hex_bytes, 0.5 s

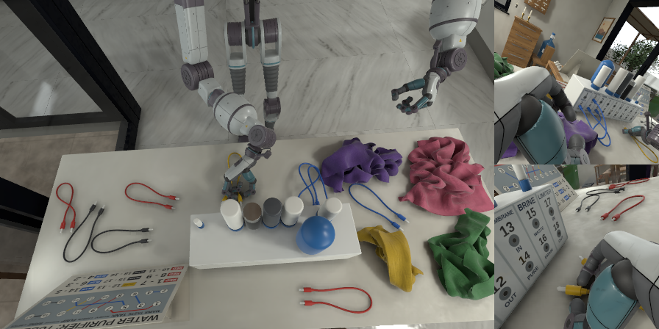R -73 968 317, 11 71 -69, -99 -2 -17, 11, tips 24 36 133, 26 80 135, 8 54 93. L 497 781 604, -89 43 -14, -6 19 98, 12, tips 24 -35 134, 26 -81 136, 9 -54 93. Base. Camera 970, -5 90 43, 100 5 0

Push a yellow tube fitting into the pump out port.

86081B79D6B48096B4E5D800800800800800800800800800800800800800800800E63800800800800800800800800800800800800
